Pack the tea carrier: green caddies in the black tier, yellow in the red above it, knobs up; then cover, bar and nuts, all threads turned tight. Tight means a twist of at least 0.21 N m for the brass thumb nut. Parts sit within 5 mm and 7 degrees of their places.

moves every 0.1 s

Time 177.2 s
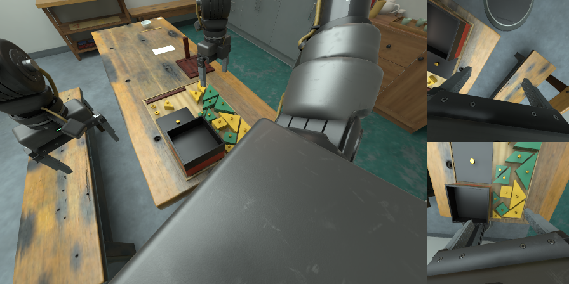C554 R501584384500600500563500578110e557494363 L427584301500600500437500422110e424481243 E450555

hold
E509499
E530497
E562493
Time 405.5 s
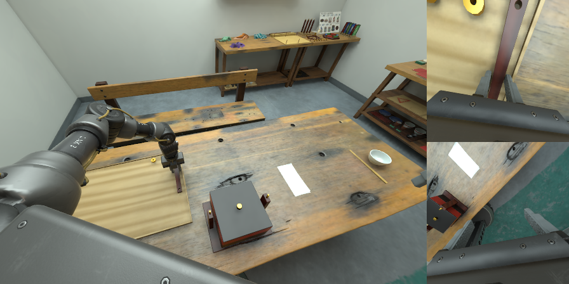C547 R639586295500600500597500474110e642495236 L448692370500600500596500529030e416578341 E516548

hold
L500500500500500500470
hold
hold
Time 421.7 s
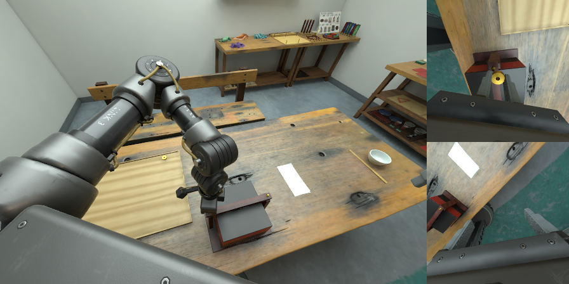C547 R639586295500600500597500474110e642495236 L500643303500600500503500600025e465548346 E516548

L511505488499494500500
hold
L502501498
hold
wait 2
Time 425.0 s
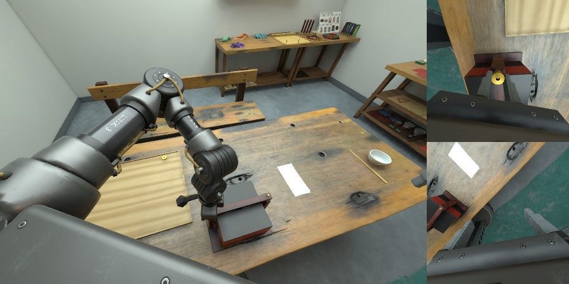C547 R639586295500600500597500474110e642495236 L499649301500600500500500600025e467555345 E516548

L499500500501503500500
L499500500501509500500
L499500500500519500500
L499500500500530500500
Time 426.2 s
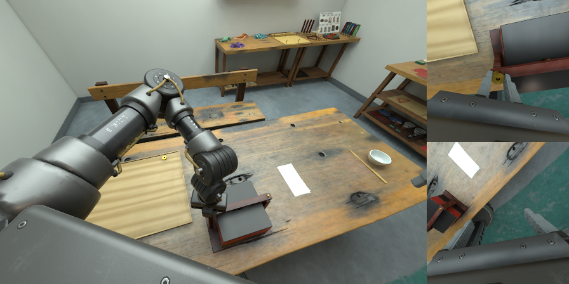C547 R639587295500600500597500474110e642495236 L499650300500600500597500477025e467555345 E516548

L500500500500562500500
L500500500500562500500e500498501
L500500500500563500500
L500500500500562500500
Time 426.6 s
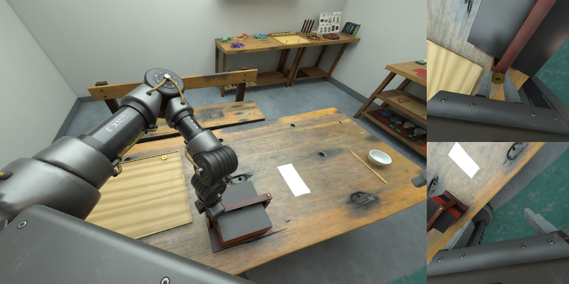C547 R639586295500600500597500474110e642495236 L499650301500600500546500411025e467555345 E516548

L500500500500561500500e501499499
L500500500500561500500
L500500500500561500500
L500500500500561500500
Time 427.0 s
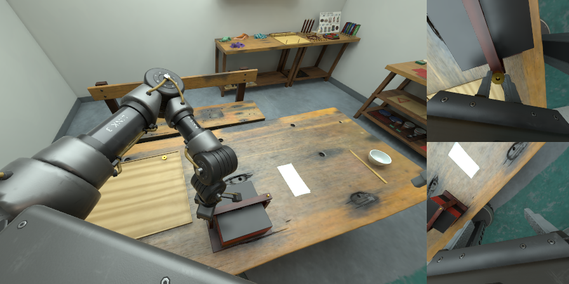C547 R639586295500600500597500474110e642495236 L499650301500600500463500407025e467555345 E516548

L500500500500562500500e501497500
L500500500500561500500
L500500500500561500500
L500500500500562500500
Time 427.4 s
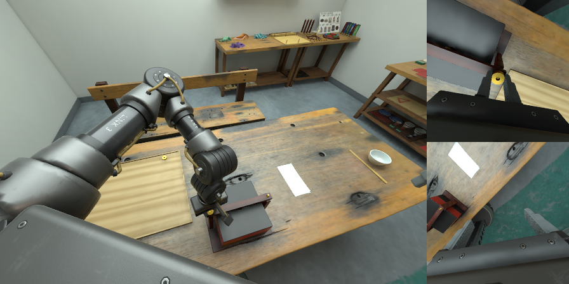C547 R639586295500600500597500474110e642495236 L499649301500600500405500468025e467554345 E516548

L500500499500562500500
L500500499500560500500e501499500
L500500499500551500500
L499500499500539500512
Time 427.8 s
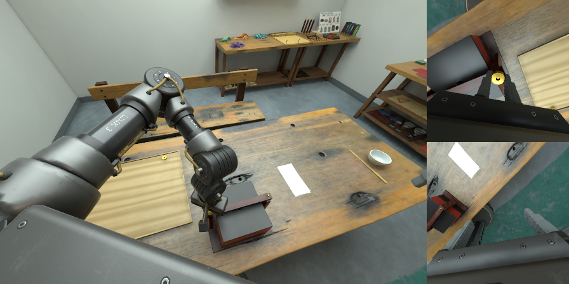C547 R639586295500600500597500474110e642495236 L499650301500600500409500542025e467554345 E516548

L499500500500523500500
hold
hold
L500500500500498500500
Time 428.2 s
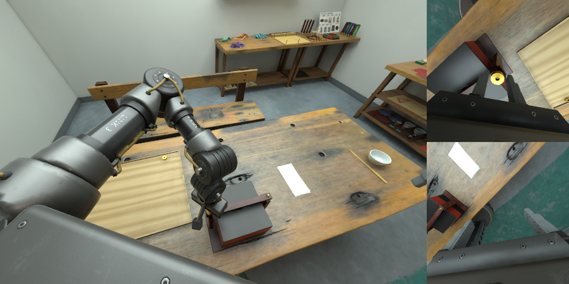C547 R639586295500600500597500474110e642495236 L499650301500600500416500554037e467555345 E516548

L500500500500487500500
L500500500500473500500
L500500500500458500500e502497499
L500500499500447500500
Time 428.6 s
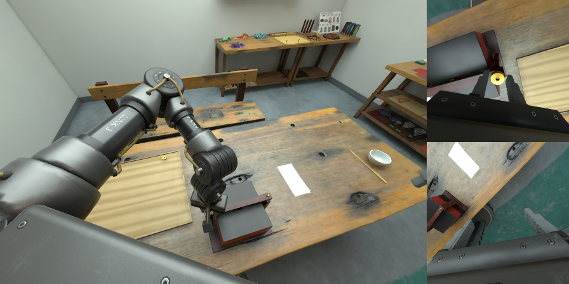C547 R639587295500600500597500474110e642495236 L499650301500600500401500514037e467555345 E516548

L500500500500441500500
L499500500500440500500
L499500500500440500500
L500500500500440500500
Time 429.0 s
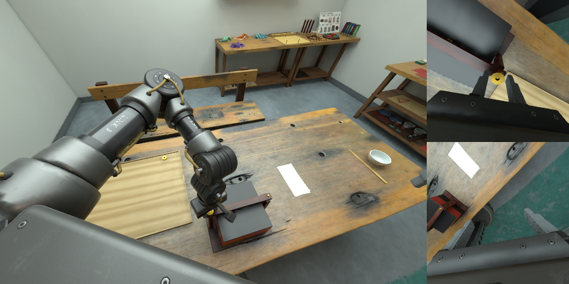C547 R639587295500600500597500474110e642495236 L499650301500600500423500436037e467555345 E516548

L500500500500440500500e501498500
L500500500500440500500
L500500499500440500500
L500500500500440500500
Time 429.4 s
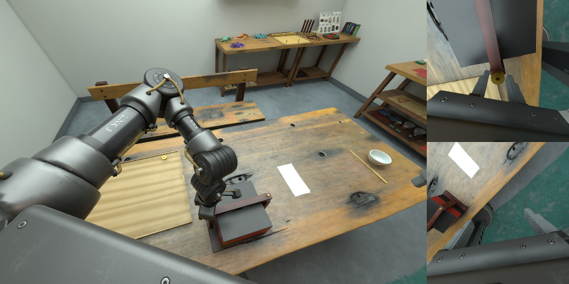C547 R639586295500600500597500474110e642495236 L499650301500600500496500400037e467555345 E516548

L500500500500440500500
L500500500500440500500e501498500
L500500500500441500500
L500499500500441500500
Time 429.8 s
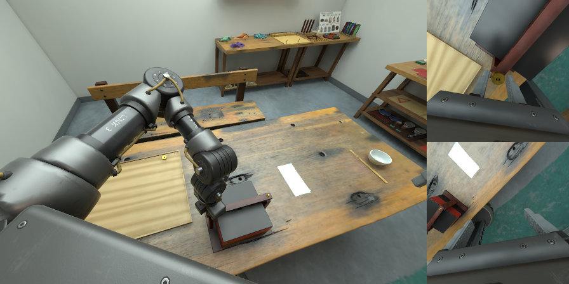C547 R639586295500600500597500474110e642495236 L499649301500600500572500430037e467554345 E516548

L500499500500440500500
L500500500500439500500
L500500500500439500500e502498499
L499500500500440500500
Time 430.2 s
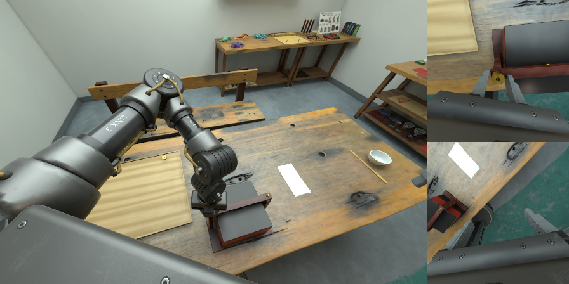C547 R639586295500600500597500474110e642495236 L499650301500600500600500508037e467555345 E516548

L500500500500441500500
L500501499500440500500
L500500500500440500500
L499500500500440500500e501499500
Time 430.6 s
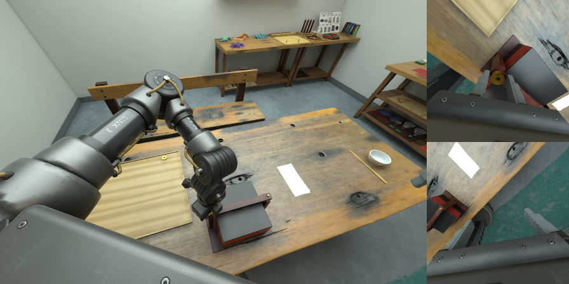C547 R639587295500600500597500474110e642495236 L499650301501600500560499580037e466556345 E516548

L499500500500441500500
L500499499500443500500
L500499499499451500500
L500500500499463500500
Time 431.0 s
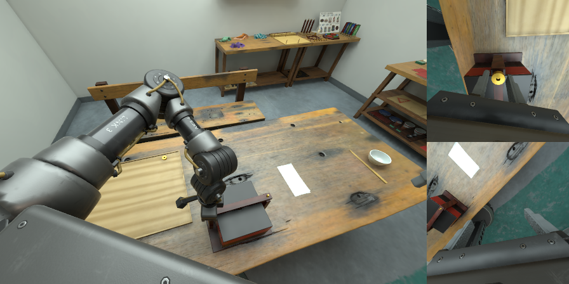C547 R639586295500600500597500474110e642495236 L499650301500600500491500600037e467556345 E516548

L500500501500479500500
hold
hold
L500500499500500500500
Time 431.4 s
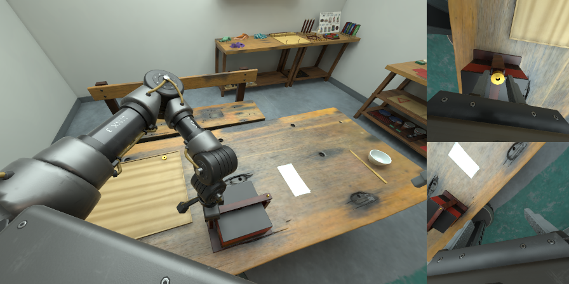C547 R639586295500600500597500474110e642495236 L499650301500600500479500598037e467556345 E516548

hold
hold
L499500500500500500463
hold
hold
